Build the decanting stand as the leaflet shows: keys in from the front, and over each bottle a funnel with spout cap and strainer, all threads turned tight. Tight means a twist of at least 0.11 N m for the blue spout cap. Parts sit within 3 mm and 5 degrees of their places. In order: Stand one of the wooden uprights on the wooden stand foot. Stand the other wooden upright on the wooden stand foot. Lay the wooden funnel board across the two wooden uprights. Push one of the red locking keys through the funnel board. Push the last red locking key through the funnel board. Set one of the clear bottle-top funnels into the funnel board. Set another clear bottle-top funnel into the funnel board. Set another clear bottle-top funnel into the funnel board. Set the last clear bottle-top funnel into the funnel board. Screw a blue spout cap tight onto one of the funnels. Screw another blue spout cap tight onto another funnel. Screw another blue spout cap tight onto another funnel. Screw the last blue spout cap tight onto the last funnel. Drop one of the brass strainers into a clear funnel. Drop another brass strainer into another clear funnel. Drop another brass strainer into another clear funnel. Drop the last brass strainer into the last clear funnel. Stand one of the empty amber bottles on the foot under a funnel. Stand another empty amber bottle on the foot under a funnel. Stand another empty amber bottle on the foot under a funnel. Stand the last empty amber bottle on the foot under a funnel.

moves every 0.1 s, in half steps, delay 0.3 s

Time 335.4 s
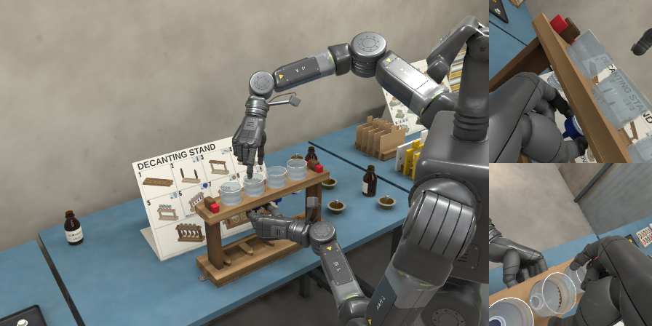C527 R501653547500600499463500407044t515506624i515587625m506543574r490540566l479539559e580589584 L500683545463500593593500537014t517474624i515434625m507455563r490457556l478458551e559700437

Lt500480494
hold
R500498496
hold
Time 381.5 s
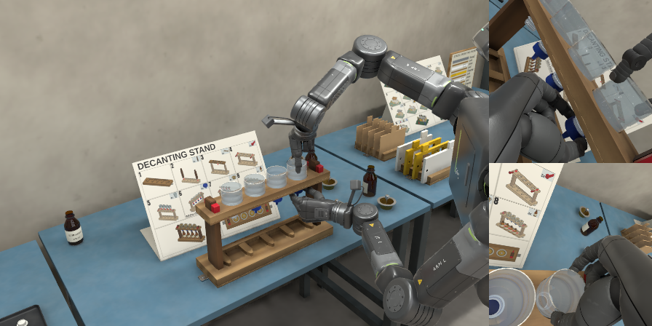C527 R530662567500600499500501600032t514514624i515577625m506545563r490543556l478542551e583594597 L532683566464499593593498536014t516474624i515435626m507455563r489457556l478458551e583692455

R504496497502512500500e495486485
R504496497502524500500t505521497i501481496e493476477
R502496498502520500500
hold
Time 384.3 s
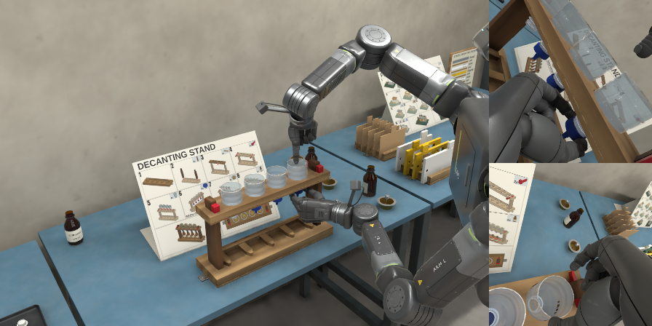C527 R531653568500600500515500599044t515506624i515587626m506543574r490540566l478539559e583586592 L531684565463499593593498537015t516475625i516436626m507455563r489457556l478458551e583692454

Lt501488497i501512496
Lt500499500i500501500
Lt500501500i500499500
Lt500501500i501499500
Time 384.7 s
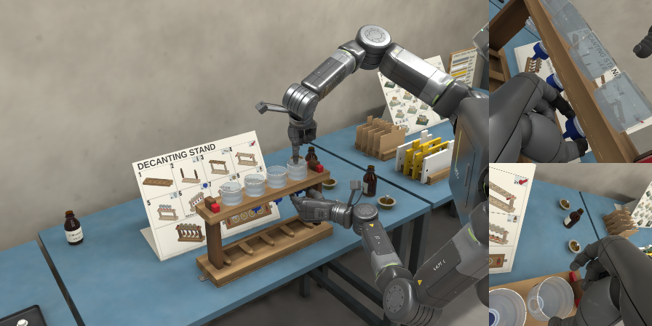C527 R530653568500600500515500599044t515506624i515587626m506543574r490540566l478539559e583586592 L531683565463499593593498537015t516475625i516436626m507455563r489457556l478458551e583692455

Lt500502500i500499500
Lt500502500i500498500
Lt500507500i500491500m500501504r500502502l500501501
Lt500506500m500500506r500502506l500501503
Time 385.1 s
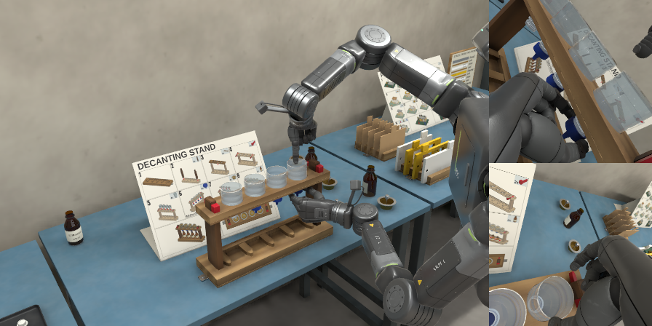C527 R530653568500600500515500599044t515506624i515587626m506543574r490540566l478539559e583586592 L531683565463499593593498537018t516477625i516433626m507455563r489457556l478458551e583692455

Lt500502500m499500506r500500505l500502503
Lm499500506r500500503l501502506
Lm500501505r500500502
Lr500500502l501500503
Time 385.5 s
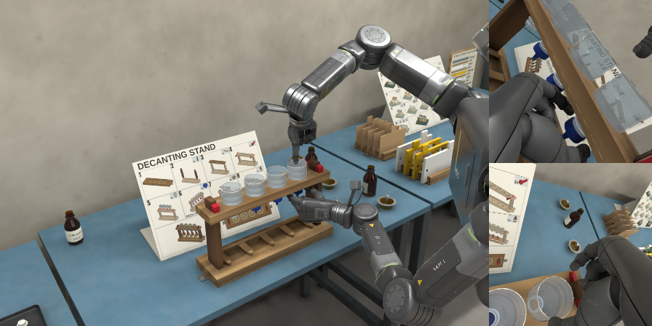C527 R530653568500600500515500599044t515506624i515587626m506543574r490540566l478539559e583586592 L531683565463499593593498537028t515483625i516425626m507455568r490459560l478459553e583692455

R502494498 L506498489r500500502l501500502
R502488498 L516500468m500500501r500500502
R501482496 L523500442r500500502
R503478495e507482494 L522498418l500500501e506510421
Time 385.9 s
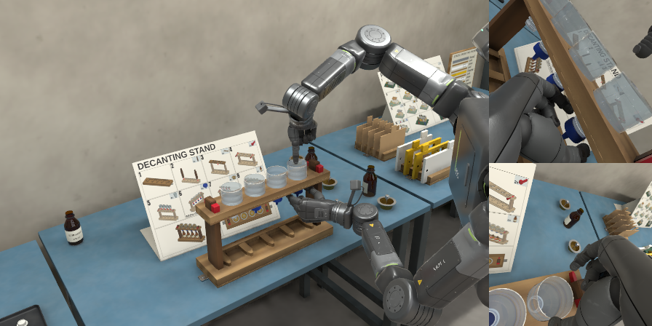C527 R530653568500600500515500599044t515506624i515587626m506543574r490540566l478539559e583586592 L531683565463499593593498537027t516482625i516424626m507456574r490459563l479461558e583692455

R503476495e509476492 L513492401r500500501e499504406
R502476498e509476492 L497484396498502500500r500501501e504500399
R502478498e507482493 L485474397490504500500e519502402
R502480498e507486496 L480462402482508500500e520494406
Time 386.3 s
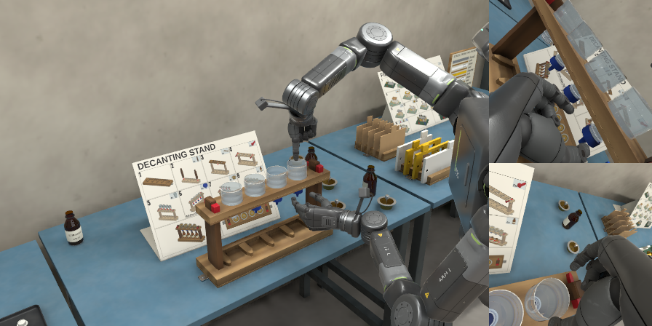C527 R531650568500600500515500599044t515506624i515587626m506543574r490540566l478539559e584584591 L535684553463499593593498537027t516482625i516424626m507456574r490459565l479461559e585694444

R502482498e505490497 L480454404473512499500e495476405
R502484498 L480448410469514498500e457448401
R502488500 L480448414467516499500e433422399
L479450417467516499500e430402398
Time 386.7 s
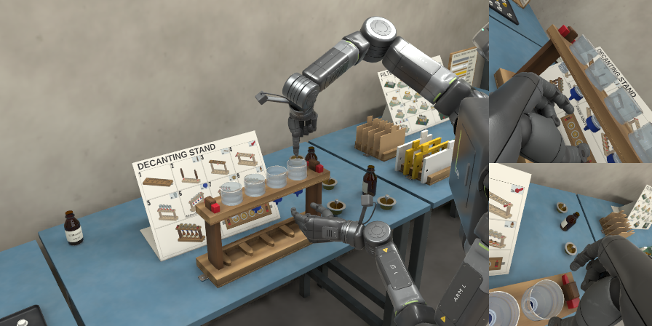C527 R531646567500600500514500599044t515506624i515587626m506543574r490540566l478539559e586580590 L532678532467508594594501533027t516482625i516424626m507456574r490460566l479461560e588694424

L481452418467516497500
R502498500 L481448416465516497500
L481448418465516497500
L481450418465516497500
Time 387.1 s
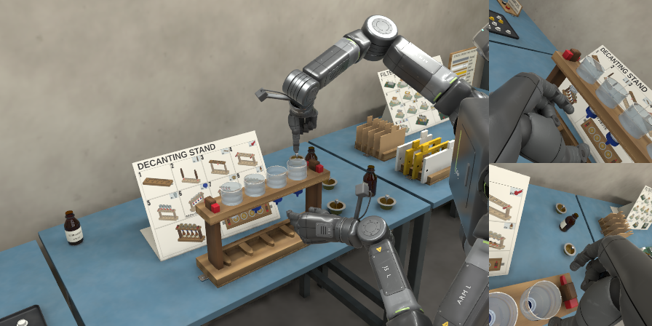C527 R531644567500600500515500599044t515506624i515587626m506543574r490540566l478539559e586579590 L529669514477531592597506522027t516482625i516424626m507456574r490460566l479461560e577680403

L482450420467516497500
L482450420467516497500
L482450420465516497500
L484452422465514497500
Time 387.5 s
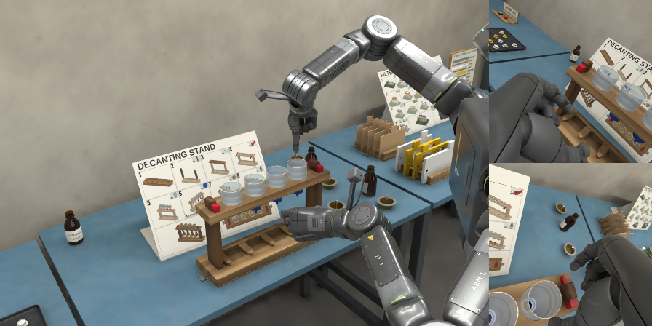C527 R530644567500600500515500599044t515506624i515587626m506543574r490540566l478539559e586579590 L525660497488553584599508509027t516482625i516424626m507456574r490460566l479461560e570655385

L484450422467516497500
L484450420467516497500
L484452424467516497500
L485454427467516497500e510460490
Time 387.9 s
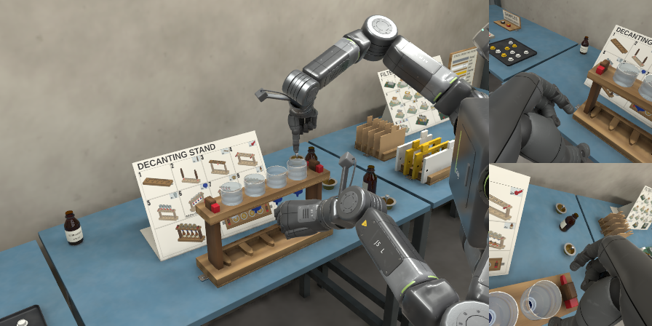C527 R530644567500600500515500599044t515506624i515587626m506543574r490540566l478539559e586579590 L521651479497572569600507497027t516482625i516424626m507456574r490460566l479461560e574635374

L487460435469514498500e502470498
L490468451475512499500
L496478468484508499500
L499486486
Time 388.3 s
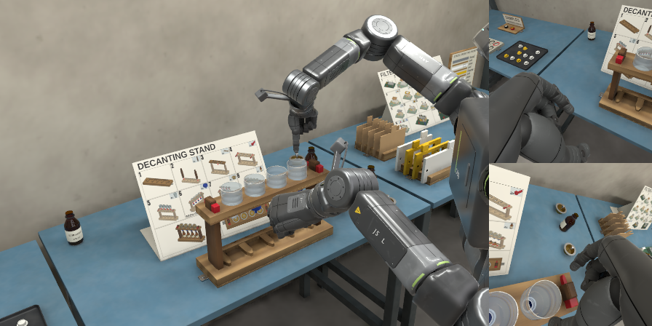C527 R530644567500600500515500599044t515506624i515587626m506543574r490540566l478539559e586579590 L517642463505586551599502485027t516482625i516424626m507456574r490460566l479461560e578626370

hold
hold
hold
hold
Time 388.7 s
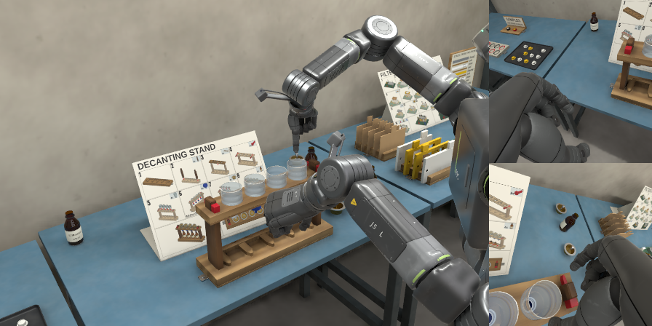C527 R530644567500600500515500599044t515506624i515587626m506543574r490540566l478539559e586579590 L516639456508590542598500481027t516482625i516424626m507456574r490460566l479461560e578623369

hold
R503498505 L503498505
R504498507 L504498507
hold
L503498504
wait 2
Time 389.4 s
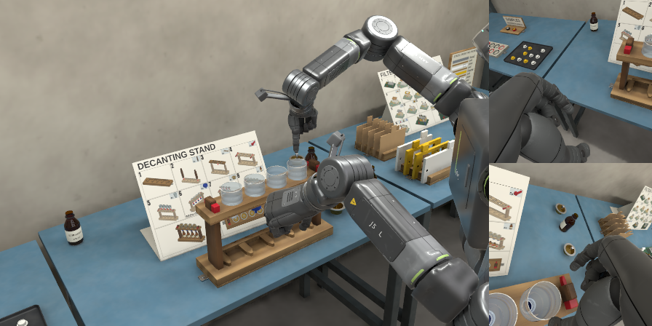C527 R531644568500600500515500599044t515506624i515587626m506543574r490540566l478539559e586579590 L516639457508590542598500481027t516482625i516424626m507456574r490460566l479461560e578623370

B501501505
B502505519
B505511536
B506514545
R499498492500500500500 B506512542
B503507526
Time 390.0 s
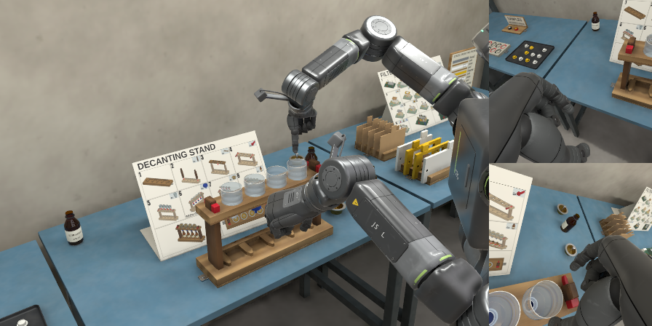C527 R529644566500600500513500599044t515506624i515587626m506543574r490540566l478539559e584579588 L517639454507591542598500483027t516482625i516424626m507456574r490460566l479461560e580623368

B503500510
B508490503
B516478506
B525468511
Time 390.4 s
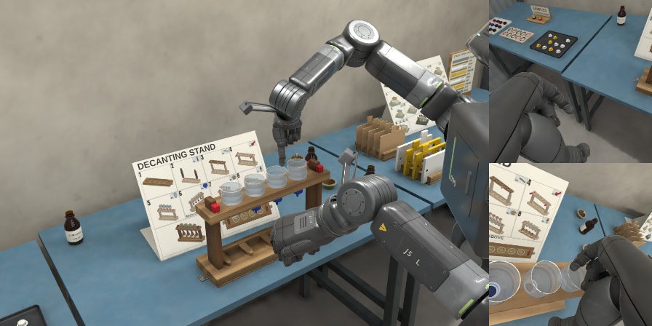C527 R518644547500600500501500600044t515506624i515587626m506543574r490540566l478539559e571579578 L518639435502590543600500494027t516482625i516424626m507456574r490460566l479461560e591623358

B532460515
B537456517
B540451518
B542450519
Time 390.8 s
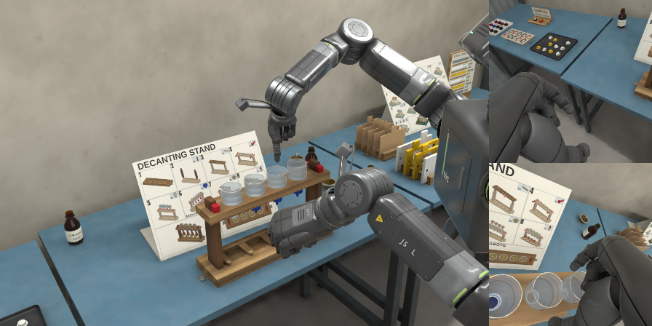C527 R513644554500600500500500600044t515506624i515587626m506543574r490540566l478539559e564579586 L516638442501590543600501496027t516482625i516424626m507456574r490460566l479461560e587623366

B542450519
B538454518
B534458516
B528466513
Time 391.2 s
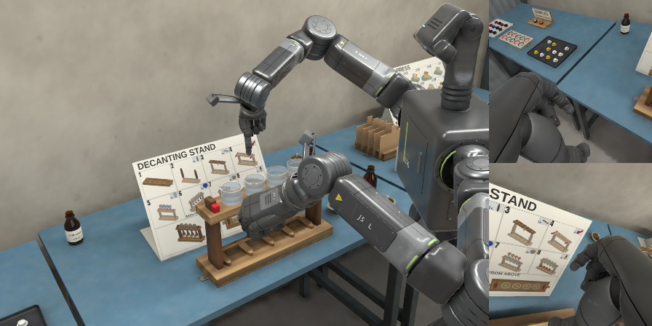C527 R493645568500600500494500600044t515506624i515587626m506543574r490540566l478539559e544579602 L501639457499590543600500501027t516482625i516424626m507456574r490460566l479461560e579623384

B520475509
B511485506
hold
R508494494
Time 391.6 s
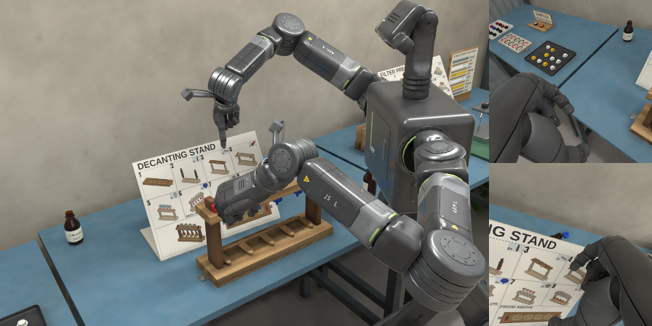C527 R476645581500600499490501599044t515506624i515587626m506543574r490540566l478539559e525579616 L489639470498591542600500505027t516482625i516424626m507456574r490460566l479461560e571623400

hold
hold
hold
hold
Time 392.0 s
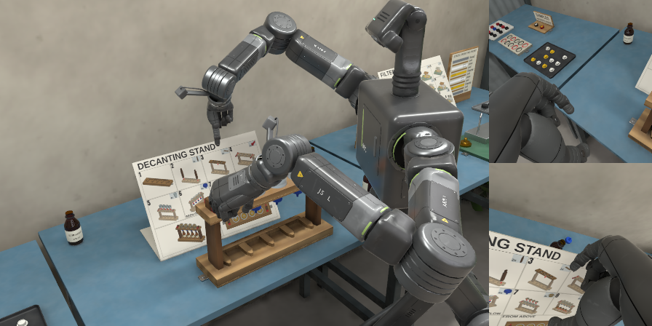C527 R473644583500600500489500599044t515506624i515587626m506543574r490540566l478539559e521579619 L488639472497590542600501506027t516482625i516424626m507456574r490460566l479461560e570623403

hold
hold
L504496500500500500500
hold
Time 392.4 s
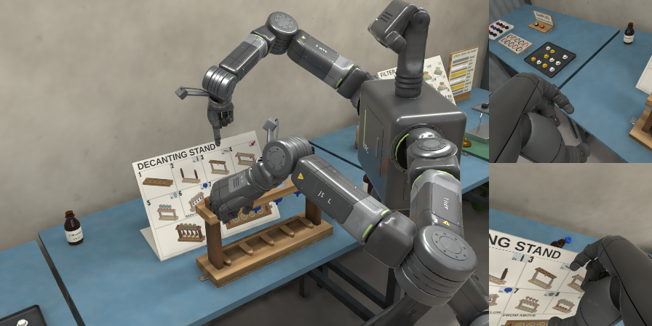C527 R473645583500600500489500599044t515506624i515587626m506543574r490540566l478539559e521579619 L487639472497590543600500506027t516482625i516424626m507456574r490460566l479461560e569623403

R502498504t500502501 L502498502t499501500
R501500522500498498500t500508501i500494500 Lt499503500i499498500
R503500546502494494500t500512500i500489500
R504498572505490490500t500509500i500489500
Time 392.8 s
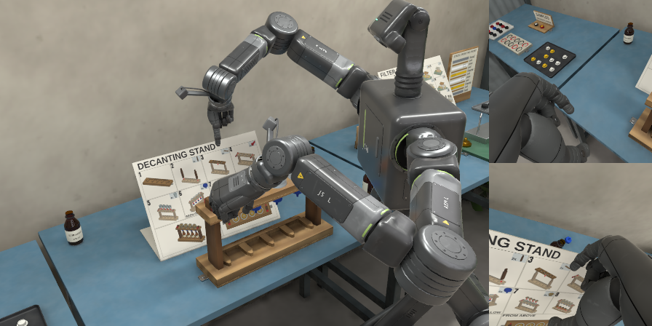C527 R473644582500600500489500599044t515506624i515587626m506543574r490540566l478539559e521579619 L487639472497590543600500506027t516482625i516424626m507456574r490460566l479461560e569623403

R505498590505486486500t500508500i500489500
R504498600505484484500t500508500i500489500e531506560
R504498604505484484500t500509500i500494500e535506560
R504502606507484484500t500504500i500495500e535510558
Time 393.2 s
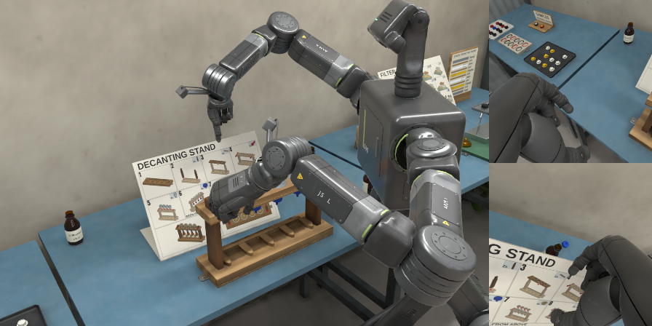C527 R473644590504600502485499599029t515516625i515577626m506543574r490540566l478539559e523580625 L487639472497590543600500506030t515484625i515422626m507456574r490460566l479461560e569623403

R506508605507484484500t500504500e535516556
R504522600507486486500t501504499i501493499e531522552
R504538596505486486500t500502500i500499500e525526546
R503556586505488488500t500501500e518534541
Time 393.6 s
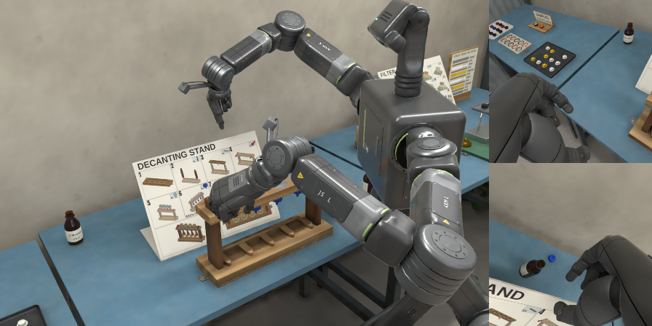C527 R474645612515599506473498596016t515525625i515569626m506543574r490540566l478539559e530582637 L487639472497590543600500506030t515485625i515422626m507456574r490460566l479461560e569623403

R504570574505488490500e510554541
R504582568505490490500e506568540
R502584564505490490500e508568537
R502584562504490492500e506568530
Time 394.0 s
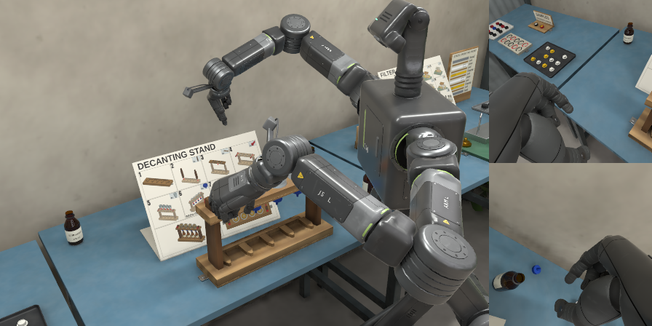C527 R475652632524596511464498593012t515527625i515566626m506543574r490540566l478539559e535587647 L487639472497590543600500506030t515485625i515422626m507456574r490460566l479461560e569623403

R502586560504490492500e507560524
R504586562504490492500e509558523
R502584560502490492500e507560518
R504586562502490492500e507560516
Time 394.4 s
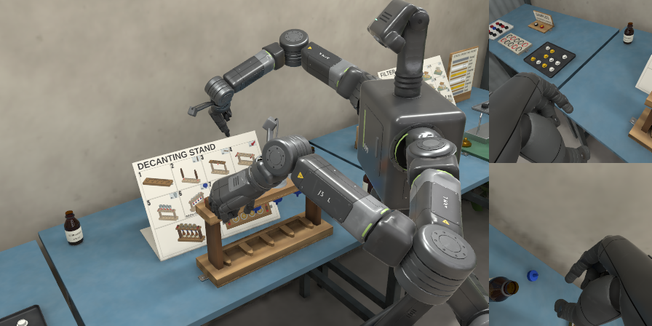C527 R475669645530594516457498590012t515527625i515566626m506543574r490540566l478539559e537601654 L487639472497590543600500506030t515485625i515422626m507456574r490460566l479461560e569623403

R504584560502490492500
R505580556504492492500e502546504
R503574552504492492500e498542500
R504560542502492494500e498536500
